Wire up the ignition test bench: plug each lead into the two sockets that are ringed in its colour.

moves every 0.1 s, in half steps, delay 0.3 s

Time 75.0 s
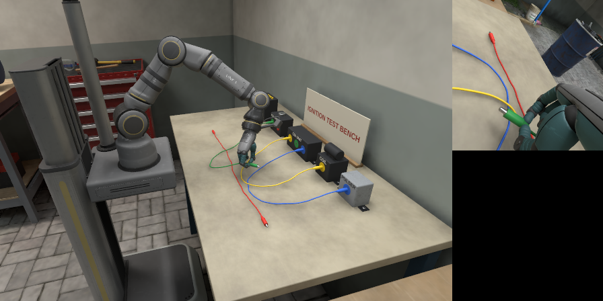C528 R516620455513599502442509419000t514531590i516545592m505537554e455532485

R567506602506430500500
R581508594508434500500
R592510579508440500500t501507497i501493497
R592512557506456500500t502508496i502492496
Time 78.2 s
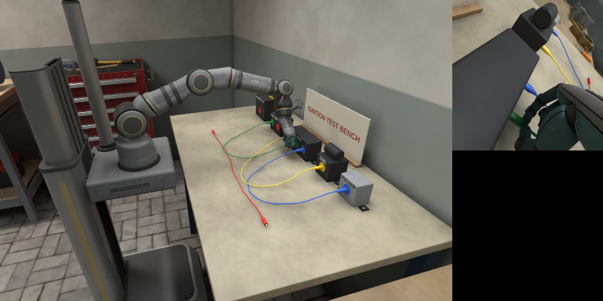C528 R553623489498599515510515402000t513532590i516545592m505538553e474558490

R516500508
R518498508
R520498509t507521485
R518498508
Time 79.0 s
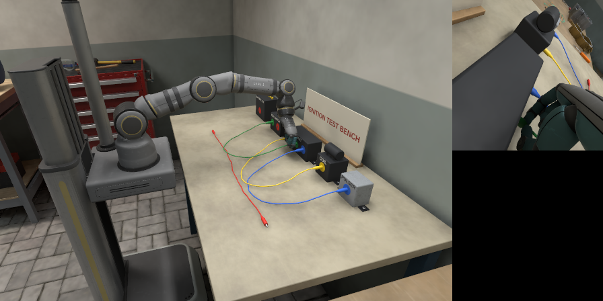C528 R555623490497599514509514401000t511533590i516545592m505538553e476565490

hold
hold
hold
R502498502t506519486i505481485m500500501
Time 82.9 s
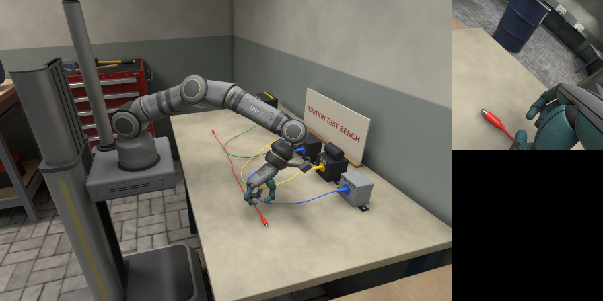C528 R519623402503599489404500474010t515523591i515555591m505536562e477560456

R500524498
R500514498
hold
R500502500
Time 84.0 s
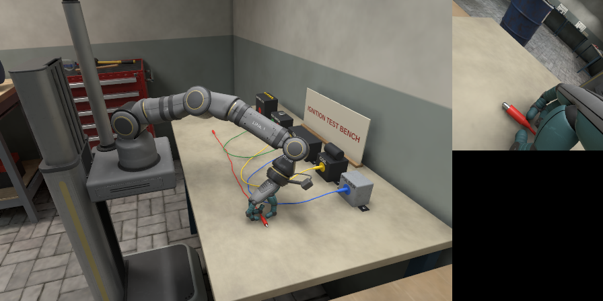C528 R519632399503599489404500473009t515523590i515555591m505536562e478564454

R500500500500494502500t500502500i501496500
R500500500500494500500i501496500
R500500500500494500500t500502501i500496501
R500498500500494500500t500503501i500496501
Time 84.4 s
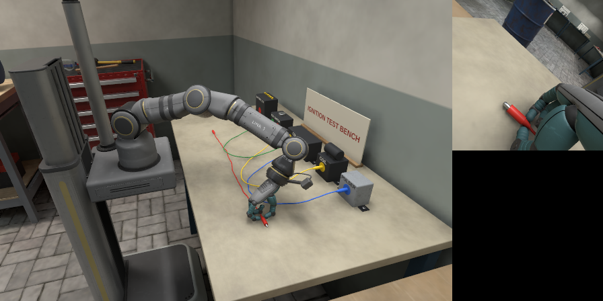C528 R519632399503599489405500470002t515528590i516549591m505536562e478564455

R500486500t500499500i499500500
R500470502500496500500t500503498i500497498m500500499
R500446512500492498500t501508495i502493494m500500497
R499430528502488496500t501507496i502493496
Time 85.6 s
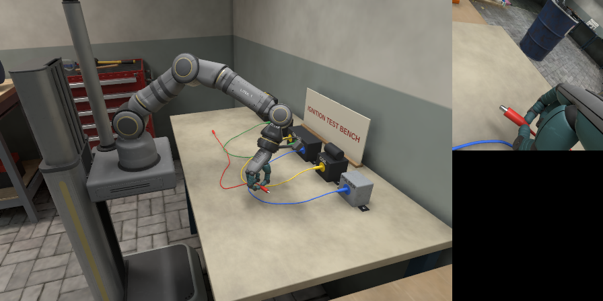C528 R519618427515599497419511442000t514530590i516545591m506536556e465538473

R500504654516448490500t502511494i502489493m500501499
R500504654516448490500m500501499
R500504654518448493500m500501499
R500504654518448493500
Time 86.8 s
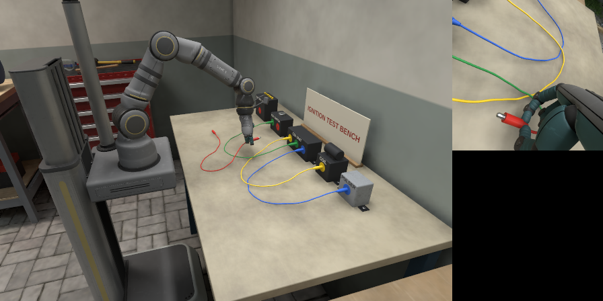C528 R519620503514591539490540409000t513531590i516545592m506538552e449528489

R574510576510476500500t502508496i502492495
R575510544t502509496i502491495
R553508519504492500500t502510495i502490494
R530504505t502511494i502489493
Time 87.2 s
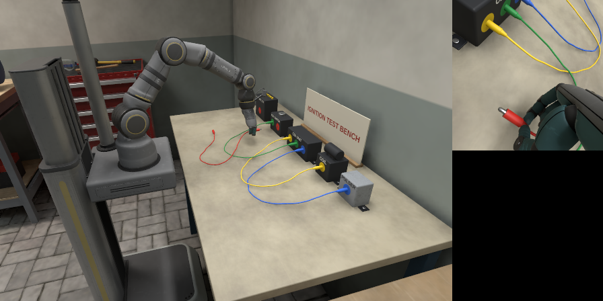C528 R527622527502587549511548413000t514531590i516545592m506538552e456536494

Rt502512494
Rt502509496i501492495
Rt502506498i500495497
hold
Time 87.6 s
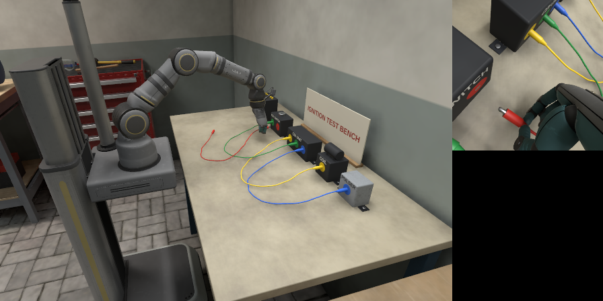C528 R534623530500587550514550414000t514531590i516544592m506538552e461542496

hold
hold
hold
R510498500500504504500
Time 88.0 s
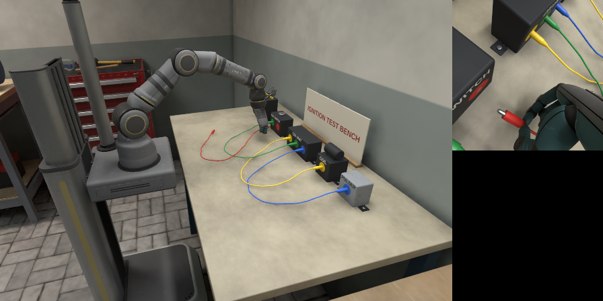C528 R534623530501586550514550414000t514530591i516544592m506538552e461542496

R522498501498506508500
R530498503498508510500
R530500503498506510500
R526498503
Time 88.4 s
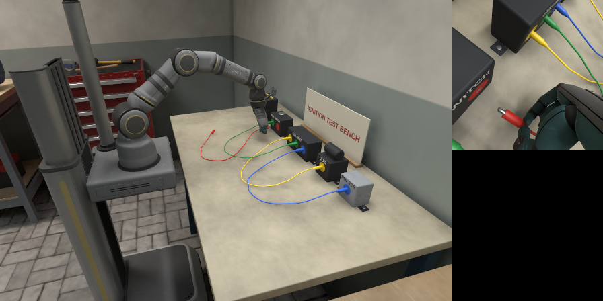C528 R534623530500587550513550414000t514530591i516544592m506538552e462544496

R520498503500502502500
R516498502
R512500502
R512500500
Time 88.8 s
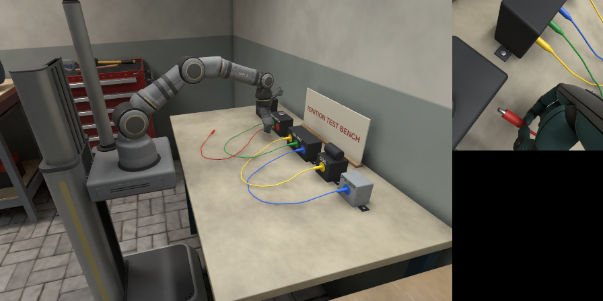C528 R539623530497587549507549413000t514530591i516544592m506538552e467551497

R510500500
R510498500
R510498502
Rt502507497i501494497
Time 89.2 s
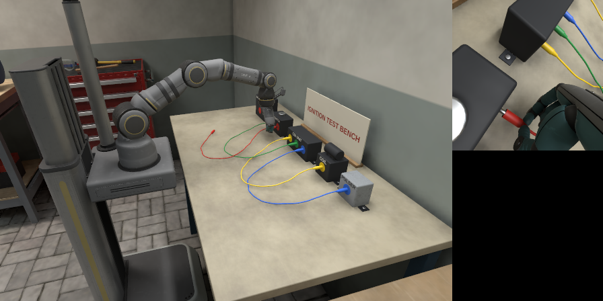C528 R541623531498587549507549413000t514530591i516544592m506538552e468553497

Rt502508496i501493496
Rt503509495i502491495
Rt503510495i502490494
Rt503511494i502489493
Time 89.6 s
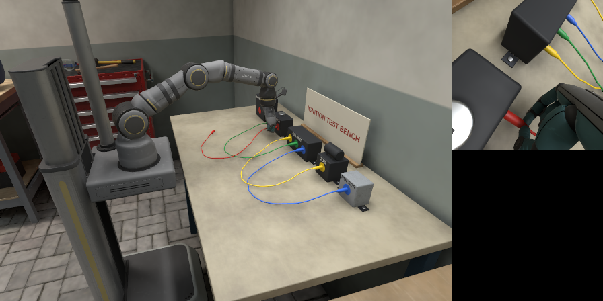C528 R542623531498587549507549413000t513531591i516544592m506538552e469555498

Rt503513493
R506498500t504518489i503484488m500500501
R512498502t505522485i504480484
R514498504i504480483
R516498504500500500500t506522484
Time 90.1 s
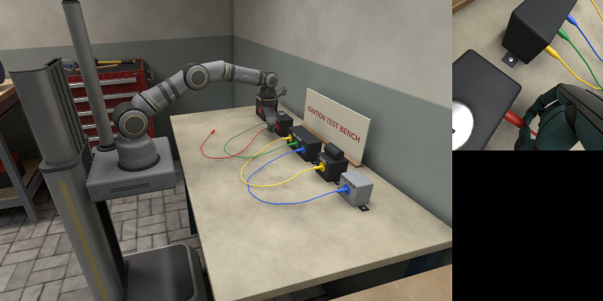C528 R542623531498587549507549413000t513531591i517544592m506538552e469555498

R518498506
R520498505
hold
R506498500
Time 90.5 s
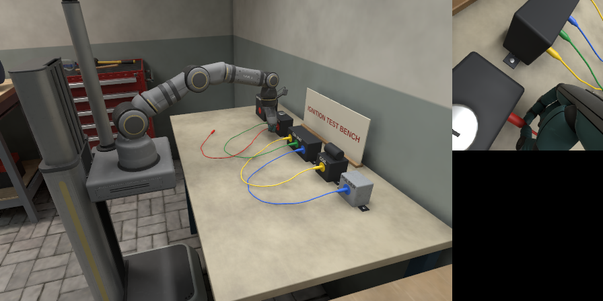C528 R544622531498587549507549413000t512533591i516544592m506538553e471559498

R502498500
hold
R502498500
hold
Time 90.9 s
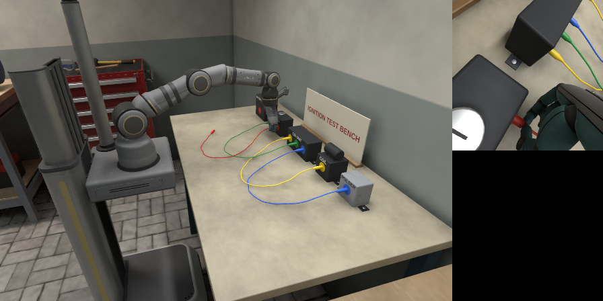C528 R544623532498587549507549413000t512533591i516544592m506538553e471559498

hold
R500498500
R498498498t505515490i503486489m500500502
R496496498t503502497i500499496m500499506
R492492498t503492500i499510500m500500507
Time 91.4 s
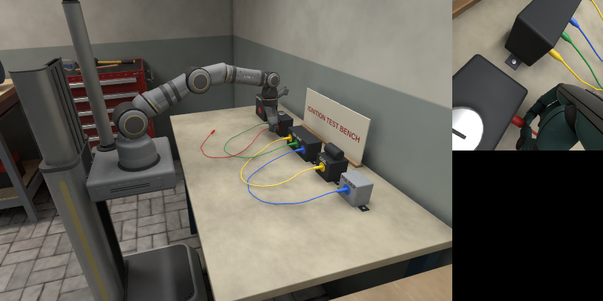C528 R544623532498587549507549413000t512533591i516544592m506538553e470558498

R484478496t502491500i499512500m500499506
R474462489500498500500t501490501i498511501m500500504
R463446471498494500500t500496500i499504500
R453440449494488500500
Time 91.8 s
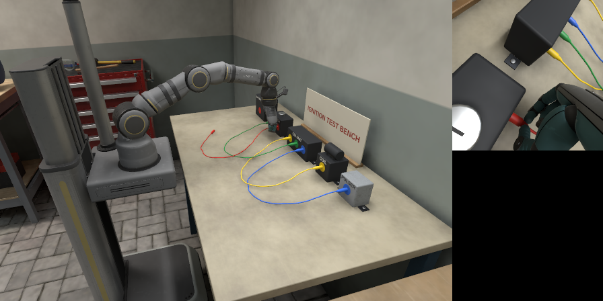C528 R543622532498587549507549413004t515527590i515552591m506537560e469555498

R448450411488478498500i500499500
R447468380484468496500
R452486357482460494500
R454498345480454491500
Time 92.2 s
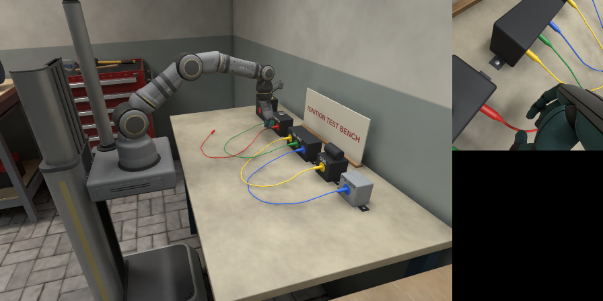C528 R536613524496588546513547412011t515523590i514556591m506537562e462542494

R456504343478450489500
R454508341478448487500
R454508343480446485500
R454508341480446483500
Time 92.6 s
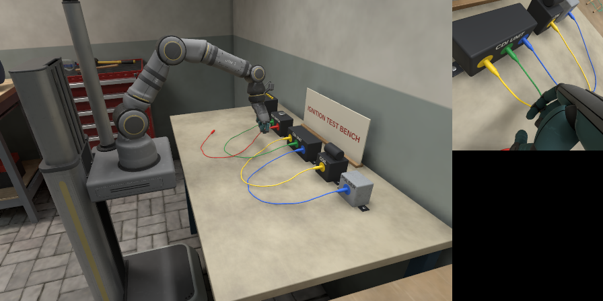C528 R528611499491593535537536414010t515523590i514556591m506537562e451528484

R454508343483446482500
R454508343485446480500
R456508349487450480500
R458508357489452480500
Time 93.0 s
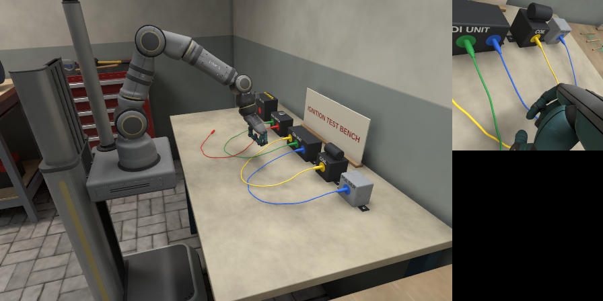C528 R521613472491597521565522427010t515523590i514556591m506537562e439521475

R463508375490460484500
R471506393492468486500
R476504409494474488500
R478504415494478490500e493502464
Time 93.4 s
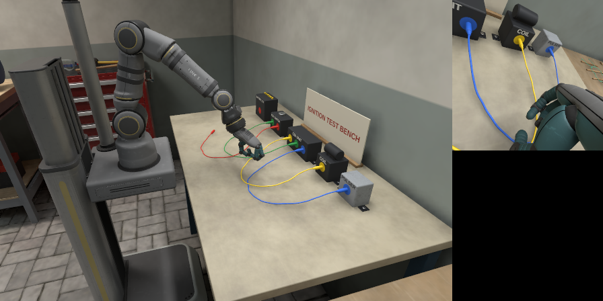C528 R513614448498599514585509448010t515523590i514556591m506537562e431518467

R478504415496478492500
R480502423496482492500
R487500448
hold
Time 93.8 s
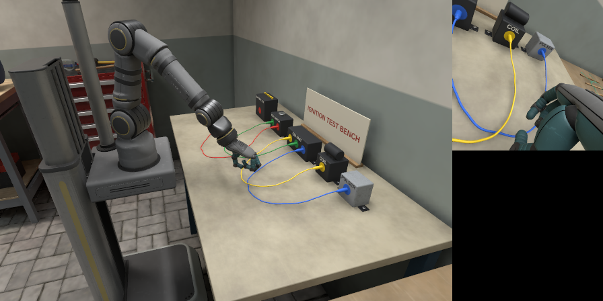C528 R509615432502599511592503461010t515523590i514556591m506537562e429518462

R500500494
hold
hold
B500502500
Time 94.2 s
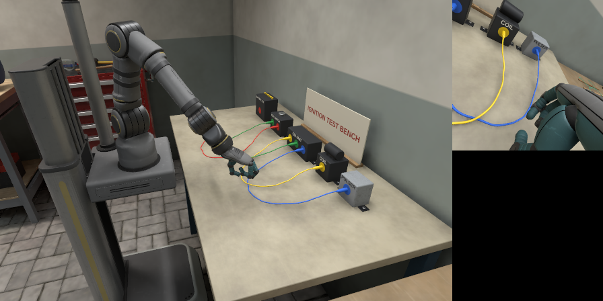C528 R508615427504599510593500464010t515523590i514556591m506537562e429519459

B500513500
B499529500
B499544500
B498553500
B499554500
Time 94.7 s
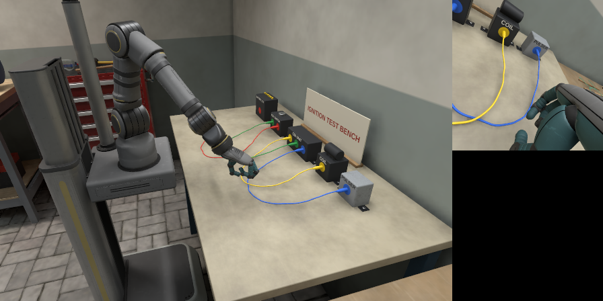C528 R507616431504599511593500464010t515523590i514556591m506537562e428519464

B499548500
B499535500
B499519500
hold
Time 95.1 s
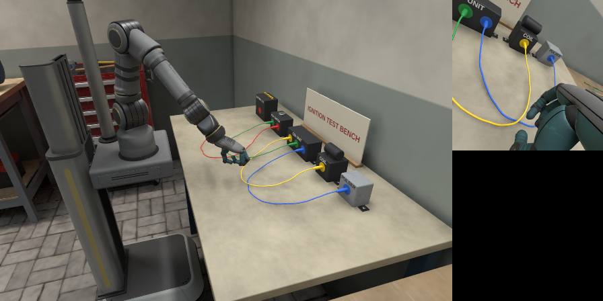C528 R500615453504599510593500464010t515523590i514556591m506537562e422519484

hold
B500500500
B500503500
B500505500
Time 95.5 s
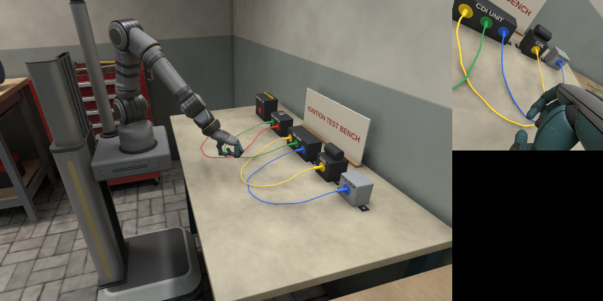C528 R499615457504599510593500464010t515523590i514556591m506537562e420519489

B500505500
B500506500
B500507500
B500508500
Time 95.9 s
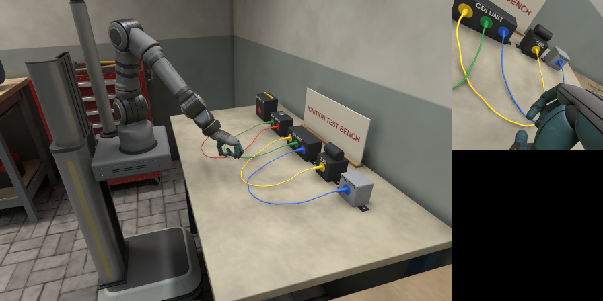C528 R499615458504599510593500464010t515523590i514556591m506537562e420519490

B500508500
B500508500
B499509500
B499510500
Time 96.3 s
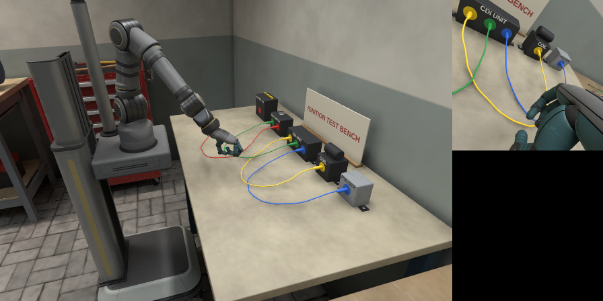C528 R498615461504599510593500464010t515523590i514556591m506537562e419519493

B500511500
B500511500
B500511500
B500511500
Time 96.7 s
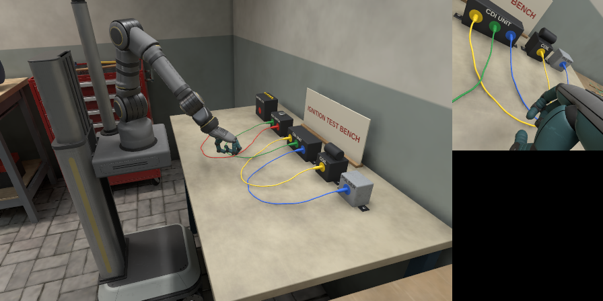C528 R497615465504599510593500464010t515523590i514556591m506537562e418519497

B500511500
B499511500
B499511500
B500511500
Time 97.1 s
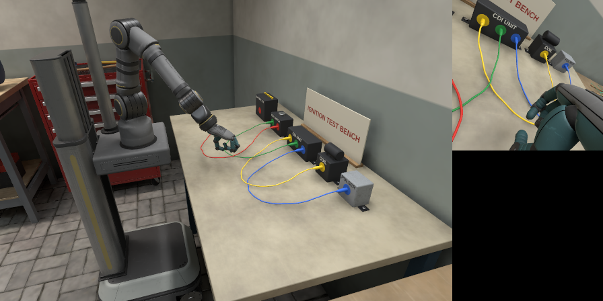C528 R496615469504599510593500464010t515523590i514556591m506537562e416519502

B500511500
B500511500
B500510500
B500509500
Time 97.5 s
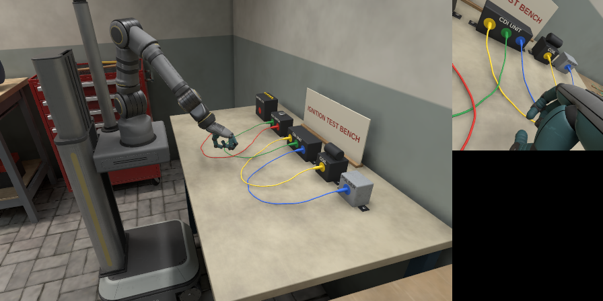C528 R494615474504599510593500464010t515523590i514556591m506537562e415519506

B499509500
B499509500
B500508500
B500507500
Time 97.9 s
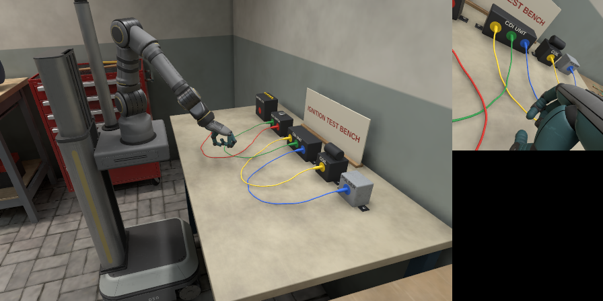C528 R493615477504599510593500464010t515523590i514556591m506537562e414519510

B500506500
B500505500
B500504500
B500504500
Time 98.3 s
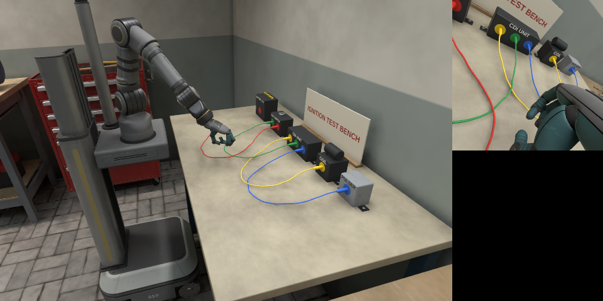C528 R492615481504599510593500464010t515523590i514556591m506537562e413519513

hold
B500502500
hold
hold
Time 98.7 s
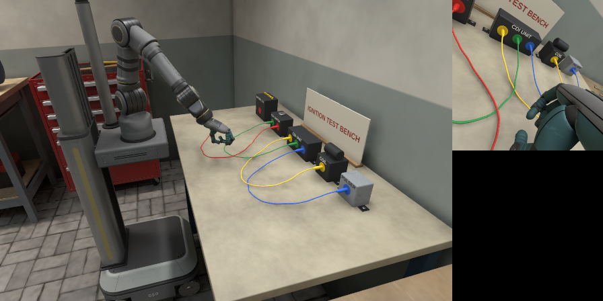C528 R492615482504599510593500464010t515523590i514556591m506537562e413519514

hold
hold
hold
hold
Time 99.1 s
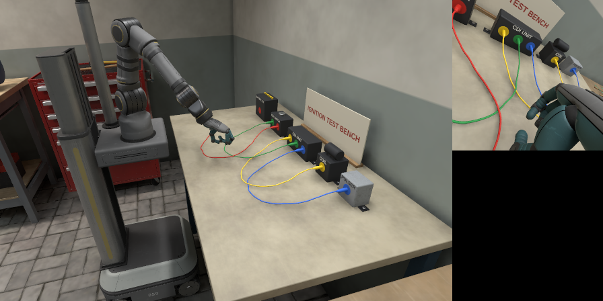C528 R492615483504599510593500464010t515523590i514556591m506537562e413519515

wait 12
R502500504
R503500526
R505500554
R506500586
R507500604
R507500600
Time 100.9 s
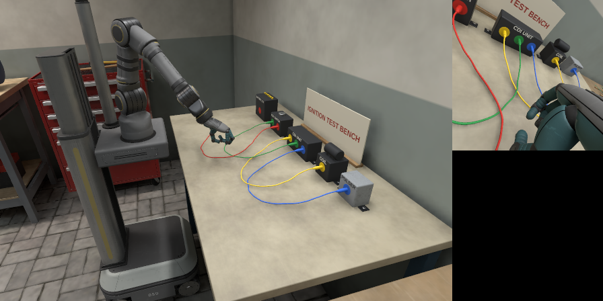C528 R492615486504599510593500464010t515523590i514556591m506537562e412518516

R506500586
R506498572
R506498568
R506498572e492500514
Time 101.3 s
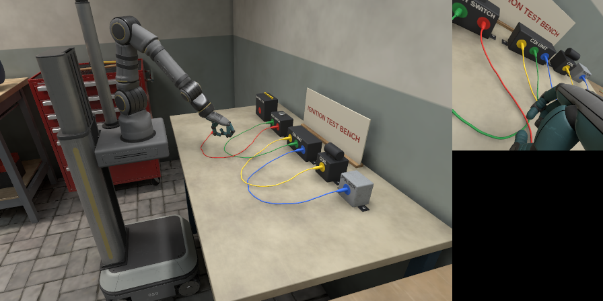C528 R493616502504599510593500464010t515523590i514556591m506537562e409517521

R506500578e500496512
R508500588
R509504596
R509502604
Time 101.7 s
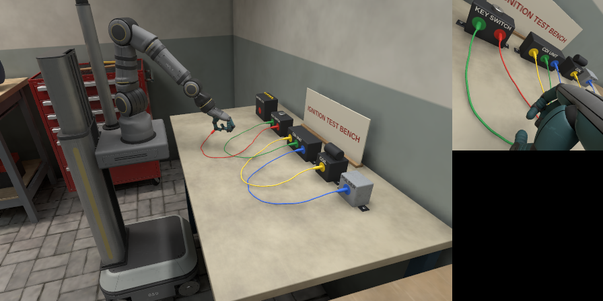C528 R493615514504599510593500464010t515523590i514556591m506537562e407518524

R509500612
R509500606502500498500
R508500590
R504500558
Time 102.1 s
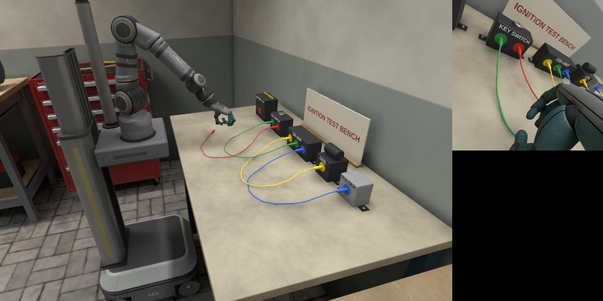C528 R494616531504599510593500464010t515523590i514556591m506537562e409517525

hold
hold
hold
hold
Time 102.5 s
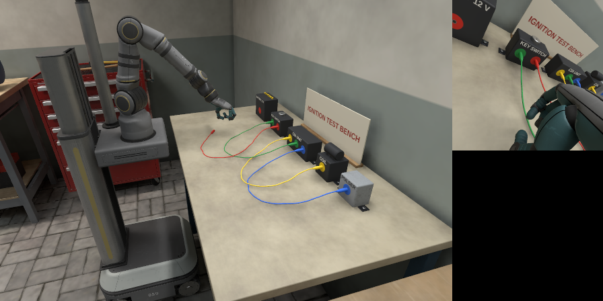C528 R495615543504599510593499464010t515523590i514556591m506537562e412518526

B496499500
B483498500
B467496500
B456494500
B455494500
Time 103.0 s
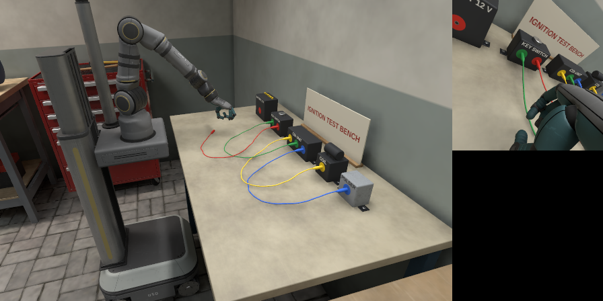C528 R494616543504599510593500464010t515523590i514556591m506537562e410518525

B464495500
B480497500
hold
hold
